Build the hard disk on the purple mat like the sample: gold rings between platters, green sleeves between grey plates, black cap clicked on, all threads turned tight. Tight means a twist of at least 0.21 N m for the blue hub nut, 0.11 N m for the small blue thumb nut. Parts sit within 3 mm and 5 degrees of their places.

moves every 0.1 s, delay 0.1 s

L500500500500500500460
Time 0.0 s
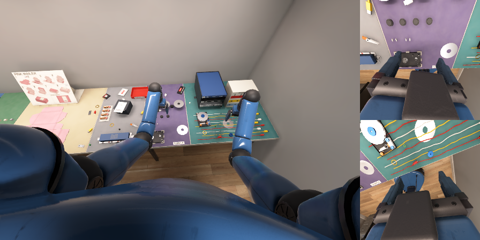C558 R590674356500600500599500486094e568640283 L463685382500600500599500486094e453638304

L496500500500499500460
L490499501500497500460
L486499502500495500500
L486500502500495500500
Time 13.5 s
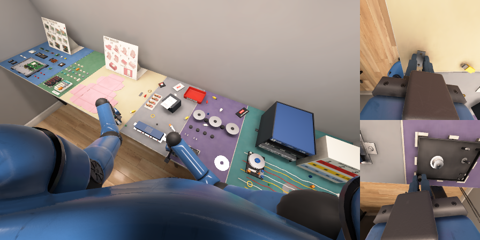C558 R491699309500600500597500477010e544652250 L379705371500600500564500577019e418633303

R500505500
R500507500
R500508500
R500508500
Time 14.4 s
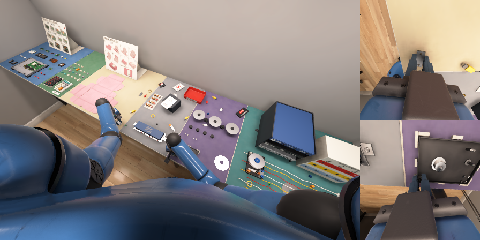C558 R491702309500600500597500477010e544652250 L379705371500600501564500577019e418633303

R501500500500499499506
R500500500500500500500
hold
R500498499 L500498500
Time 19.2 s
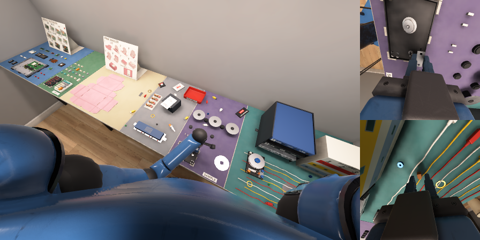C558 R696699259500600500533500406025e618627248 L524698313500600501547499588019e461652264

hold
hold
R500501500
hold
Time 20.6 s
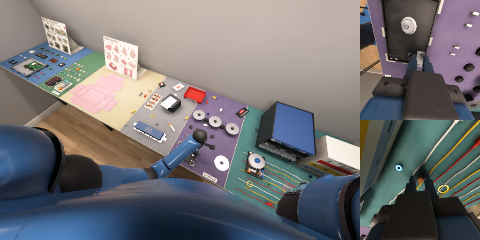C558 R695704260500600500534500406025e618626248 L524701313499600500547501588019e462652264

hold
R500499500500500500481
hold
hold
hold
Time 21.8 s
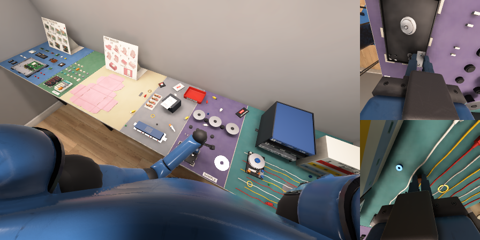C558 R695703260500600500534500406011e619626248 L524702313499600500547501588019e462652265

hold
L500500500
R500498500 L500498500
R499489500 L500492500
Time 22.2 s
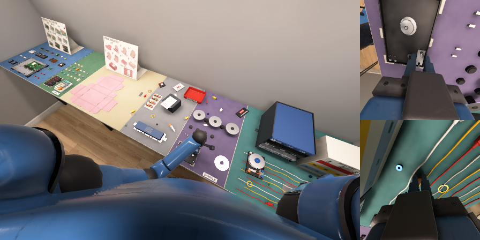C558 R695703260500600500534500406011e619626248 L524703313499600500547501588023e462652264

R496479501 L500485500
R483474505500498500500 L496480501
R469474509500496500500 L492479503
R456482512500494500500 L478482509500502500500
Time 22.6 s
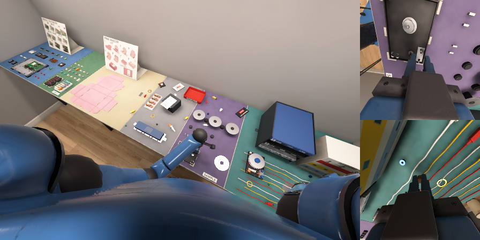C558 R692696261501600500535500406011e613631248 L523697313499600500547500588023e462652265

R449490514500494501500 L462486515500505500503
R445497515499494501500 L452492518500506500500
R445499516500493501500 L450497519500506500500
R445501516500493501500 L450500520500507500500
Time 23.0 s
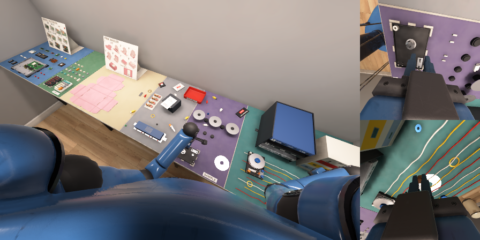C558 R669690268501600500544499410011e590646248 L507691320500600500553500585026e455653262

R446501515500493501500 L450500520500507500500
R446501514500493501500 L450500520500506501500
R445501514500494501500 L449500520501506501500
R445501514500494500500 L449500520501506501500
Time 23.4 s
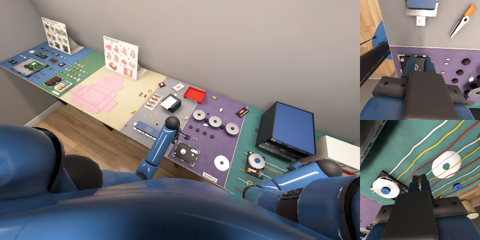C558 R648690273501600500552499415011e575651246 L487691328500600499560500580026e451653260

R446500513500493500500 L449500520500506501500
R446500512500493501500 L449500520500507501500
R446501512500493501500 L450500520500507500500
R445501512500493501500 L450500520500506500500
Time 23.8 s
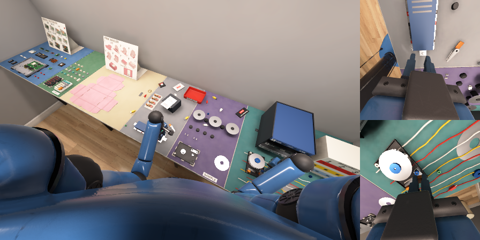C558 R625690279501600499560499420011e558653240 L465691336500600500567500574026e449653261

R445500511501494501500 L449500521501506501500
R445500511501494501500 L449500521501506501500
R445501511500493500500 L449500521500506501500
R445501510500493500500 L449500521500507501500
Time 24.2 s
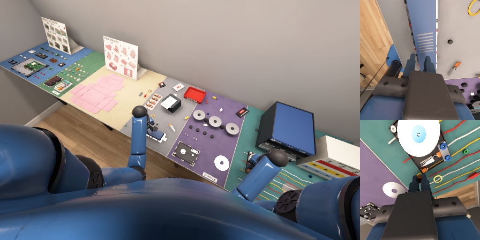C558 R601690284501600500568499426011e546653230 L443691345501600500574500567026e447652268

R445500509500494501500 L450500521500507501500
R445500509501494501500 L450500520500506501500
R445501509501493501500 L449500521501506501500
R445501508500493501500 L449501521501506500500
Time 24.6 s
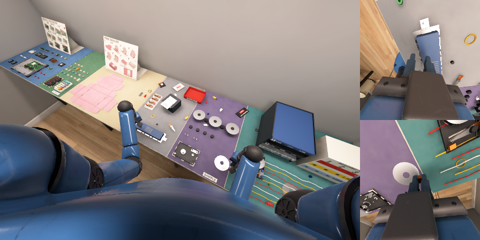C558 R577690288501600500575499433011e545651217 L421691354500600499580500560026e441650279

R445501508500493501500 L450503520500506500500
R444501508500494501500 L455511519500506501500
R444501508500494501500 L461519517500506501500
R444501507500493501500 L475521511
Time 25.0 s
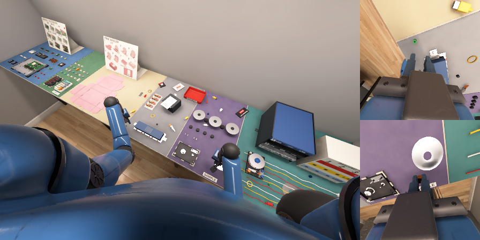C558 R553691291501600500581499441011e555650214 L400693362500600500585500552026e431644290

R444501507500493502500 L489518505
R446505507500494502500 L498512501
R450510506500494501500
R465514504
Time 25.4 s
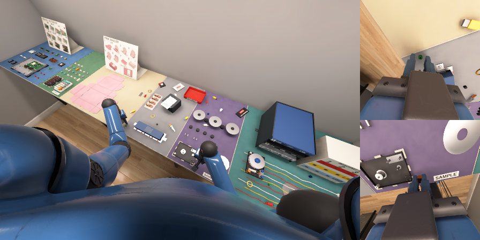C558 R529692294501600500586499450011e561652223 L393701365500600499587500550026e428641293

R482516503
R493511502500499501500
hold
R500501500500500500500
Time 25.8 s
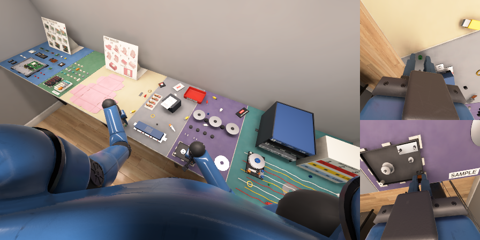C558 R519697295500600500588500453011e560653228 L393701365500600500587500550026e428642293

hold
hold
hold
hold
R500503500 L501504499501501500500
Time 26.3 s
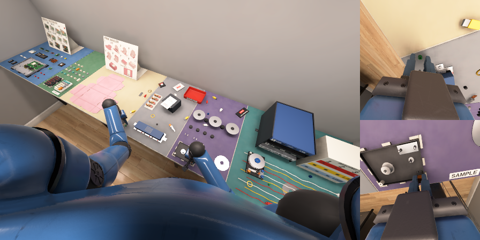C558 R519697295500600500588500453011e560653228 L393701365500600500587500550026e428642293

R500506500 L502507498
R500508500 L502506498
R500508500 L501503499
R500507499 L500503500
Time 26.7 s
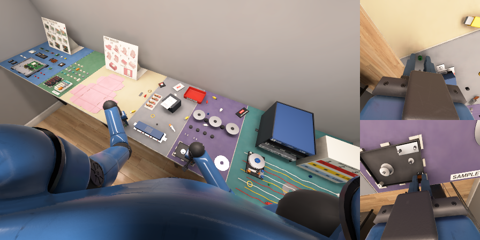C558 R519700296500600500588500453011e560653228 L394703365500600501587500549026e429642292

R500506500 L500504500
R500504500
hold
hold
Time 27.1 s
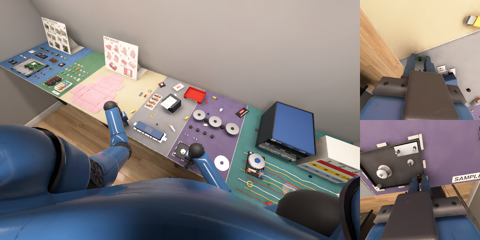C558 R519703295500600500588500453011e560653228 L394705365500600500587500549026e429642292

L500500500500500500481
hold
hold
hold
hold
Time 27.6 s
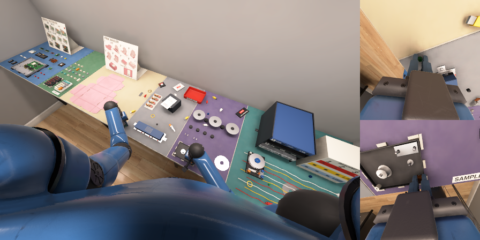C558 R519703295500600500588500453011e560653228 L394705365500600500587500549011e429642292

hold
hold
hold
R500500500500500500510
R500500500500500500506
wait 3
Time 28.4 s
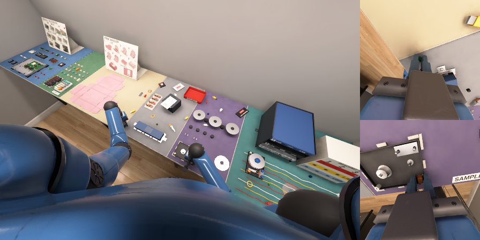C558 R519703296500600500588500453017e560653228 L394705365500600500587500549011e429642292

hold
R500495500 L500494500
R500487500 L501484500
R503481500 L508475496
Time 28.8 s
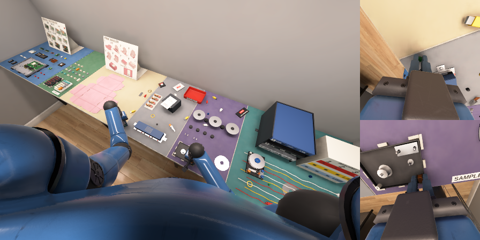C558 R519701296500600500588500453017e560653228 L394703365500600501587500549011e429642292

R507478499 L522470491500501500500
R520480498 L535474486500502500500
R537485498 L544484483499503500500
R549491497500501500540 L549493481499503499500
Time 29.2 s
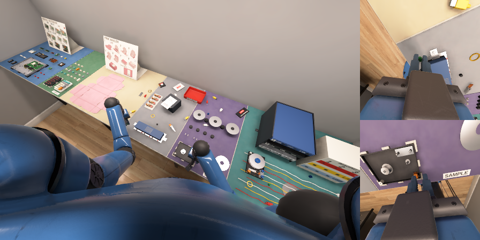C558 R526692295500600500588500453017e560653227 L405692360499600501588500547011e433645287

R554496497500501500540 L551498481500502499500
R554499497500500500540 L551500480500502500500
R554500497500500499540 L549501480499503500500
R555500496500501499540 L549501481499503499500
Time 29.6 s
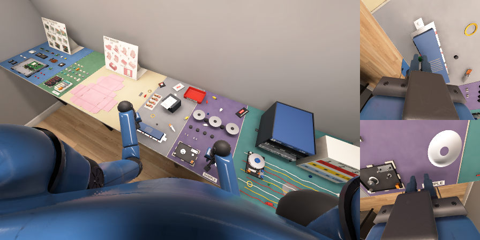C558 R548691294499600500588501452029e557651218 L426691352499600501590500544011e442650277

R555500495500501499540 L549500481500502499500
R555500494500500499540 L550500481500502499500
R555500492500500499537 L550500481500503499500
R554501491 L550500481
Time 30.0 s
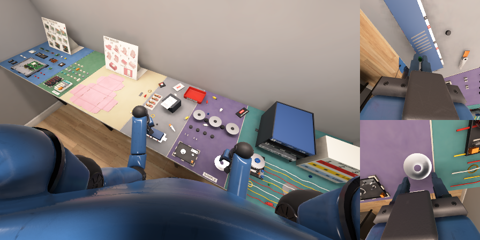C558 R572691292499600500588501452066e548651217 L448691343500600501591500540011e447652267

R554501490 L550501481500502500500
R554500488 L550501481500503500500
R554500488500501498500 L549500481499503499500
R554500486 L549500482499502499500
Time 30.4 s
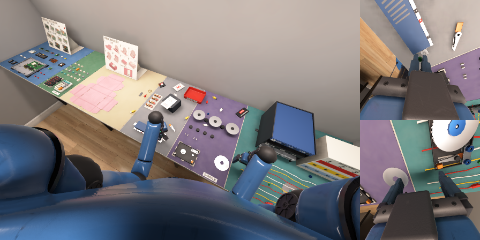C558 R595691287499600500587501451094e545652226 L470691335499600501593501537011e449653260

R554500485 L550500482500502499500
R553500484 L551500481500503499500
R553500482 L551500481500503499500
R552500480499501500500 L550501482500502499500
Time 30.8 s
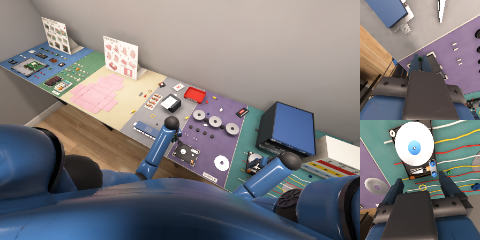C558 R621691279500600501587501451094e555653238 L494691325500600501595500533011e452653260

R551500480 L550501482500502499500
R551500479 L549503482499502500500
R551500478 L546507483499502500500
R551501477500501499500 L535512487500502499500
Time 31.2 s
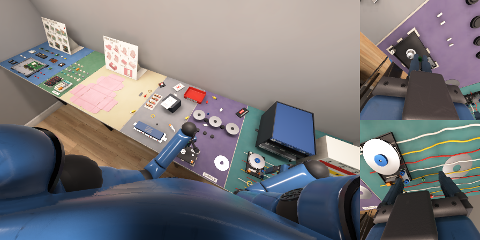C558 R640691271499600500587501450094e566653243 L513692318499600500595501530011e457652263

R550503477 L520514493
R545511479 L508511498
R538521482 L502505500
R527524487
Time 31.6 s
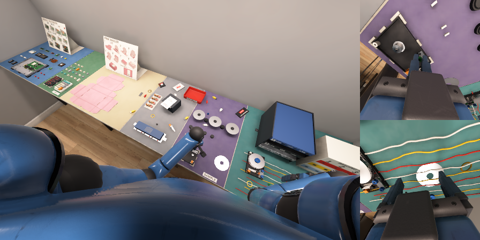C558 R660694261499600500586501449094e582649244 L520697315500600500596500529011e460652264

R514522494
R504515499
R500506500
hold
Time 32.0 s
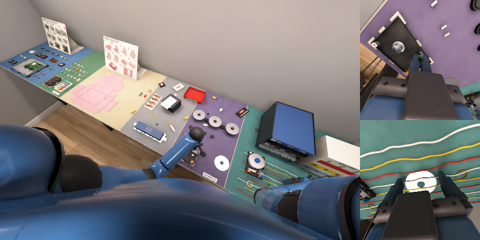C558 R666703258499600500586501449094e587647244 L520697315500600501596500529011e460652264

hold
hold
hold
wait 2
L500501500
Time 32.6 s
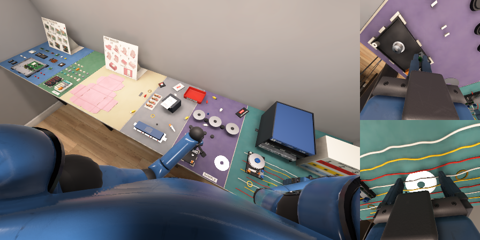C558 R666703258500600500586500449094e587647244 L520697315500600501596500529011e460652264

L500502500
L500504499
L500506499
L500507500
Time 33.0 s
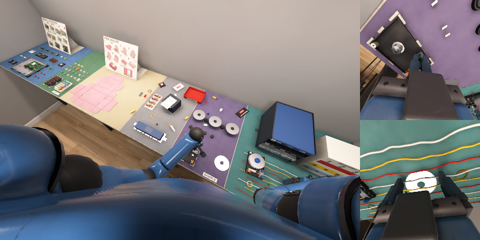C558 R666703258500600500586500449094e587647244 L520698315500600501596500529011e460652264

L500507500
L500505500
hold
hold
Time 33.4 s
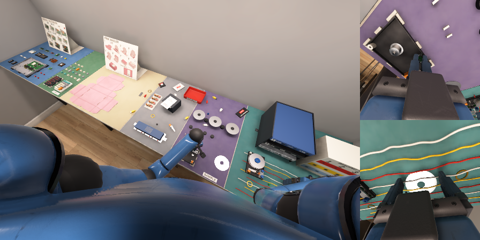C558 R666703258500600500586500449094e587647244 L521701315500600501596500529011e460652264

hold
L499503500
L499506500499500501510
L500505500499500501506
L500501500500500500500
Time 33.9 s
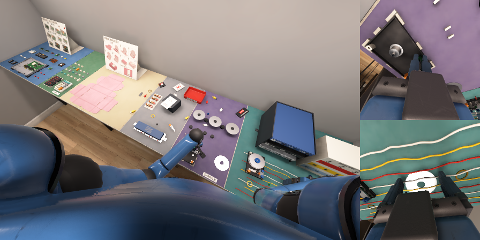C558 R666703258500600500586500449094e587647244 L520703315499600500596501529011e460652264

L500500500
hold
hold
L500499500
L500493500
